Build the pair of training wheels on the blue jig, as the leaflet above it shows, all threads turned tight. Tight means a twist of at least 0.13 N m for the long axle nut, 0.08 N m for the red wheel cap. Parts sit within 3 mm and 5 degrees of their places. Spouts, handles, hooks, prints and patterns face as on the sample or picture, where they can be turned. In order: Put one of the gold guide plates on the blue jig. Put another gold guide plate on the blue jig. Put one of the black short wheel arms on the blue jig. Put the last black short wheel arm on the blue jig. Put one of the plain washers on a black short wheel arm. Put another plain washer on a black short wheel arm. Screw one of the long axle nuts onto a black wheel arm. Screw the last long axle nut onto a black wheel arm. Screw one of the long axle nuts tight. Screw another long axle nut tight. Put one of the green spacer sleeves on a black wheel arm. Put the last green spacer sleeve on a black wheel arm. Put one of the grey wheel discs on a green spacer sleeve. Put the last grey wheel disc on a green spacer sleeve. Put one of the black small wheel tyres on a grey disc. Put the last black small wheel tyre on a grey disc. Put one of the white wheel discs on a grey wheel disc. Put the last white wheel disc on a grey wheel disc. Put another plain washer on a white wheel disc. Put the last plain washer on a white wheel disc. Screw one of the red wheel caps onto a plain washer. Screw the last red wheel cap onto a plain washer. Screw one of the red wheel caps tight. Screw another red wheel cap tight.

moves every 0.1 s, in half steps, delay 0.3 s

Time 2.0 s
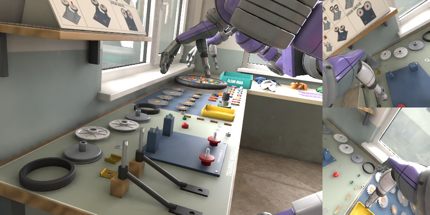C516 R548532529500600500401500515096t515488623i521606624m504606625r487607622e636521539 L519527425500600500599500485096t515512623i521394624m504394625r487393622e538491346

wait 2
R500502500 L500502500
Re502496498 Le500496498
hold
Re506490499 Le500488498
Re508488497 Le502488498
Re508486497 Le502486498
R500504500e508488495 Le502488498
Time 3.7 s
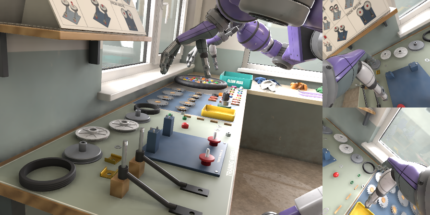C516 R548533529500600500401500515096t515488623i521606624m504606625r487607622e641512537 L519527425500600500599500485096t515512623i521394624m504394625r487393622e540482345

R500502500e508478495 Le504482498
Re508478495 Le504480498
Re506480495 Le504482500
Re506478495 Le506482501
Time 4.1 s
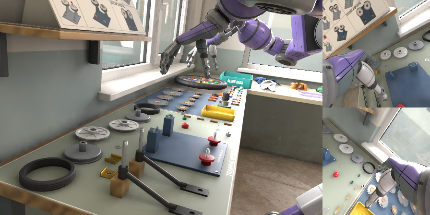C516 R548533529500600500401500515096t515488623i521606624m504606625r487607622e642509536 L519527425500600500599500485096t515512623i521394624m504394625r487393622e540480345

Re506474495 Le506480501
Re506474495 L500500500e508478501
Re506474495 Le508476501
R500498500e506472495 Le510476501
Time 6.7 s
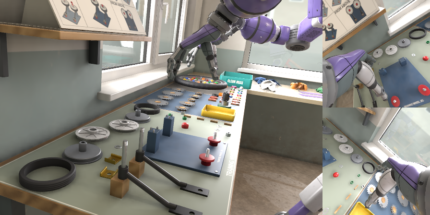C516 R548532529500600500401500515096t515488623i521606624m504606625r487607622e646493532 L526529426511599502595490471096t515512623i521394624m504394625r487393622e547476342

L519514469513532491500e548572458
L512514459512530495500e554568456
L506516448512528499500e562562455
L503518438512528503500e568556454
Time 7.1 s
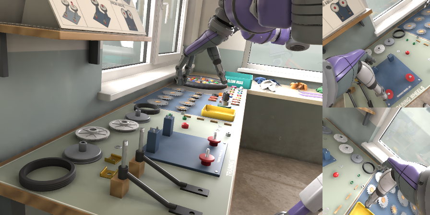C516 R548533529500600500401500515096t515488623i521606624m504606625r487607622e646493532 L533532423524597505583482447096t515512623i521394624m504394625r487393622e557494333

L502520430509526509500e570548454
L501520424505524512500e572538454
L499520422503522514500e570528458
L499518422501520514500e568520460
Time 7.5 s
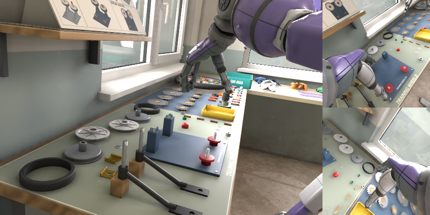C516 R548533529500600500401500515096t515488623i521606624m504606625r487607622e646493532 L534536412525597509570489429096t515512623i521394624m504394625r487393622e571507323

L501518420499518516500e564514461
L502514426497518516500e557506467
L504512430495516516500e551502470
L501508438493514515500e542498474
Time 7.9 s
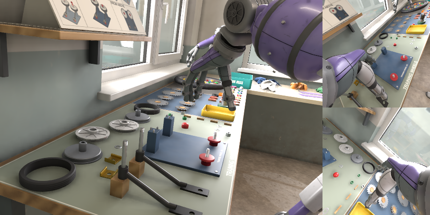C516 R548533529500600500401500515096t515488623i521606624m504606625r487607622e646493532 L534540397517598508560496420096t515512623i521394624m504394625r487393622e583511316

L502508448493512513500e534496479
L501504460495510510500e527494484
L502504472495506506500e519496490
L501502484498504504500e510498495
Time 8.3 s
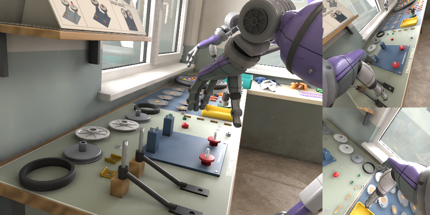C516 R548533529500600500401500515096t515488623i521606624m504606625r487607622e646493532 L534542381506600503550500413096t515512623i521394624m504394625r487393622e595511309

hold
hold
L500500500
hold
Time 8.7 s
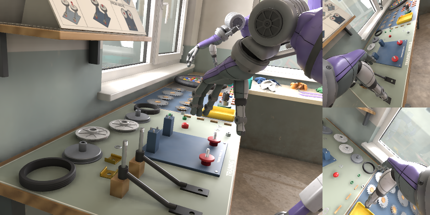C516 R548533529500600500401500515096t515488623i521606624m504606625r487607622e646493532 L535543375500600500545500411096t515512623i521394624m504394625r487393622e599510307

hold
B508503491
B521509475
B535515460
B544518451
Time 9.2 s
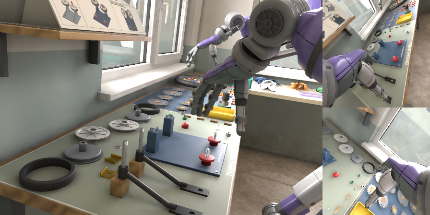C516 R549532530500600500401500516096t515488623i521606624m504606625r487607622e646493532 L534543375500600500544500410096t515512623i521394624m504394625r487393622e597510307

B544517452
B536514460
B521509475
hold
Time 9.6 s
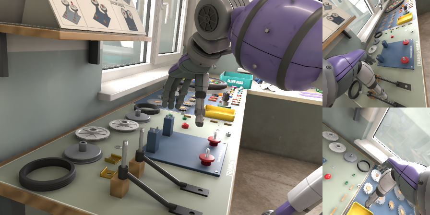C516 R546532537500600500404500529096t515488623i521606624m504606625r487607622e644493527 L511543386500600500532500405096t515512623i521394624m504394625r487393622e566510310

hold
hold
hold
hold
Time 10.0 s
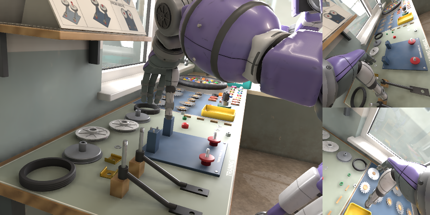C516 R547532540500600500406500533096t515488623i521606624m504606625r487607622e644493525 L505543390500600500527500404096t515512623i521394624m504394625r487393622e556510312

hold
hold
hold
hold
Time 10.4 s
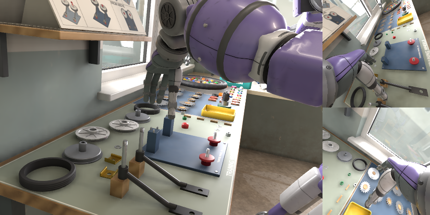C516 R547533540500600500406500533096t515488623i521606624m504606625r487607622e644493525 L505543390500600500528500404096t515512623i521394624m504394625r487393622e556510312

hold
Lr500501500
Li501500500m501500500r500518501
Li502500500r501548490
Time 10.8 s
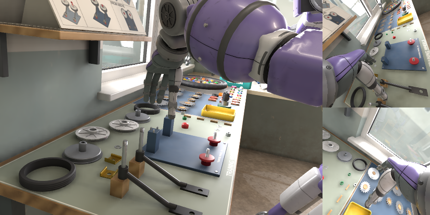C516 R547532540500600500406500533096t515488623i521606624m504606625r487607622e644493525 L505543390500600500528500404096t515512623i521394624m504394625r487393622e556510312

Li502500500m502500500r502562461
Lr502543450
hold
Lr501502481
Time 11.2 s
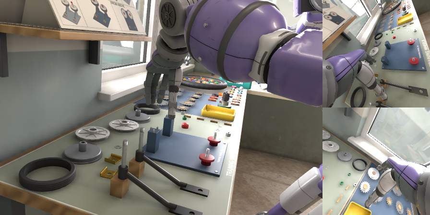C516 R547532540500600500406500533096t515488623i521606624m504606625r487607622e644493525 L505543390500600500528500404096t515512623i523395624m505394625r488444609e556510312

Lr500500492
L498500500t500498501i501505501m500502500r500500495
L484492501500494500500t500493501i501511501m500508500
L466482499500486500500t500489501i500514501m500512500
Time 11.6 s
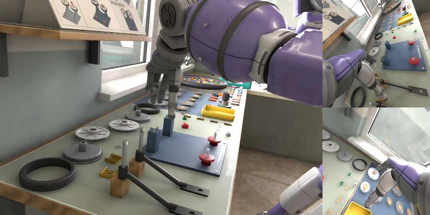C516 R547532540500600500406500533096t515488623i521606624m504606625r487607622e644493525 L505543390500600500528500404096t515512623i523394624m506394625r490460569e556510312

L448486500500476500500t500487501i500512500m500512500
L436498500500470500500t500488500i500511500m500512500
L436512502500466500500t500488500i500504500m500512500
L444524501500466500500t500495500i500504500m500505500
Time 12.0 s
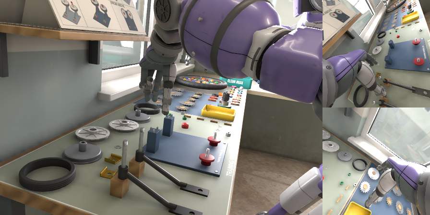C516 R547532540500600500406500533096t515488623i521606624m504606625r487607622e644493525 L500541390500600500534500406083t515503624i524408626m506404625r490460566e554510313

L454534502500466502500t500495500i500504500m500505500
L462538503500466502500t500496500i500502500m500502500
L468544503500466502500t501481498i499508499m500509498r500500498
L472548502500466502500t500499500i500501500m500501500r501500500
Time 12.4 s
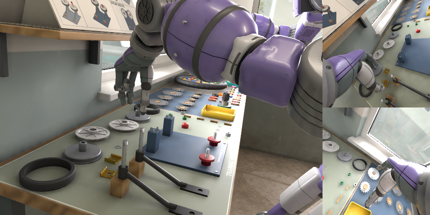C516 R547532540500600500406500533096t515488623i521606624m504606625r487607622e644493525 L486545390500600500559500419060t515491625i524416626m506415625r490460566e550514320

L478550502500466500500r500500501
L482552502500466500500r500500501
L486554503498466502500
L488558501498466502500
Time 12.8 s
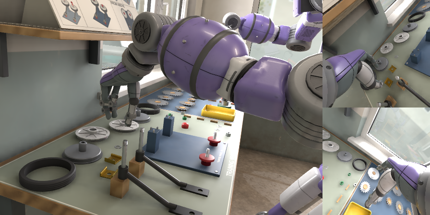C516 R547532540500600500406500533096t515488623i521606624m504606625r487607622e644493525 L480555391500600501578500437051t515485624i524420625m506419625r490460566e552520326

L490562501500466500500
L494568501500466500500
L496566502500470500500
L498562502500476502500
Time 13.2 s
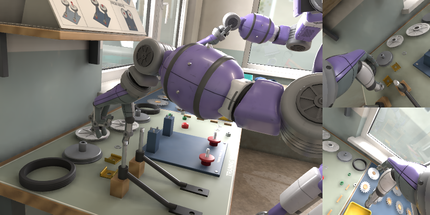C516 R547532540500600500406500533096t515488623i521606624m504606625r487607622e644493525 L477566391500600500590500456055t515488625i524419626m506418625r490460566e555525331

L500548500498486502500
L500534500
L500516500500500500500
hold
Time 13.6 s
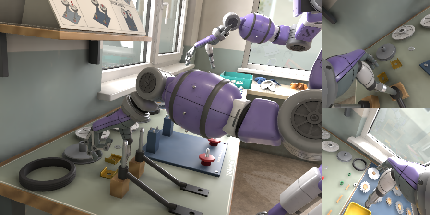C516 R547532540500600500406500533096t515488623i521606624m504606625r487607622e644493525 L476581391500600500597500476055t515488625i524419626m506418625r490460566e560532340

hold
hold
L498510498500498500500t500497500i500502500m500502500
L498520498t500494500i500505500m500505500
L500520500
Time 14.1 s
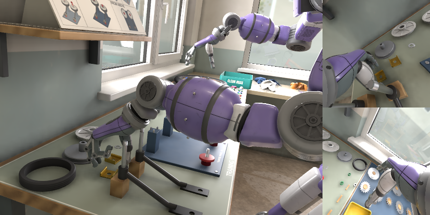C516 R547532540500600500406500533096t515488623i521606624m504606625r487607622e644493525 L476583391500600500597500476055t515488625i524419626m506418625r490460566e561532341

L500516500t500495500i500505500m500505500
L500510500t500496500i500505500m500505500
Lt500496500i500506500m500505500
Lt500496500i500506500m500505500
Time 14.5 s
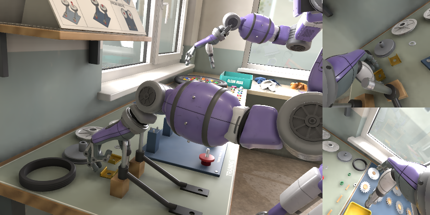C516 R547532540500600500406500533096t515488623i521606624m504606625r487607622e644493525 L476586391500600500597500477047t515484625i524423626m506422625r490460566e561533342

Lt500496500i500506500m500505500
Lt500496500i500506500m500505500
Lt499500500i500501500m500505500
Lt500498499i500502499m500501499
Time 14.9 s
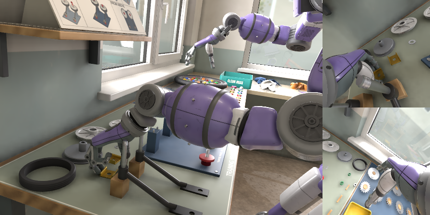C516 R547532540500600500406500533096t515488623i521606624m504606625r487607622e644493525 L476587391500600500597500477034t515479625i524430626m506429625r490460566e561533342

Lt500491498i499505499m500502499r500500499
Lt501483496i499508498m500505498r500500497
L500498500t502481496i499509498m500507498
L500488500m500508497r500500497
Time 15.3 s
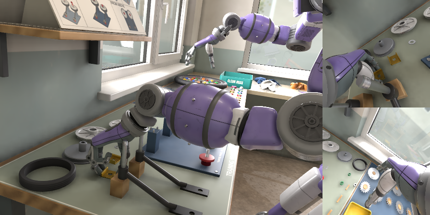C516 R547532540500600500406500533096t515488623i521606624m504606625r487607622e644493525 L476587391500600500597500477032t515479624i524433625m506432625r490460566e561533342

L500478500i499510497r500500497
L500474500
L500478500r500500497
L498486500
